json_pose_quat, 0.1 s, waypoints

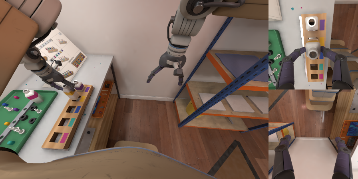R 397 -100 1067, 0 0 -100, 0 100 0, 126, tips 0 -74 146, 0 74 147. L 362 413 981, 12 0 -99, 6 -100 0, 35, tips 0 26 145, 0 -26 146. Base. Camera 96 9 1377, 61 7 -79, 11 -99 0
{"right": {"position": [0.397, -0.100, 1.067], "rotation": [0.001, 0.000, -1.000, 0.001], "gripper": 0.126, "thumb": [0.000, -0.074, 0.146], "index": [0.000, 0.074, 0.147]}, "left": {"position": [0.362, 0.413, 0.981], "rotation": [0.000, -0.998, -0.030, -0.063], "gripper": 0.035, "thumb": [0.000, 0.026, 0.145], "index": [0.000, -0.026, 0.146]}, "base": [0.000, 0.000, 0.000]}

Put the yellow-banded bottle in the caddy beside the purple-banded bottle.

{"right": {"rotation": [0.000, 0.000, -1.000, 0.001]}, "left": {"position": [0.362, 0.413, 0.976], "rotation": [0.004, -0.997, -0.034, -0.064], "gripper": 0.021, "thumb": [0.000, 0.010, 0.141], "index": [0.000, -0.003, 0.138]}, "base": [0.000, 0.000, -0.001]}
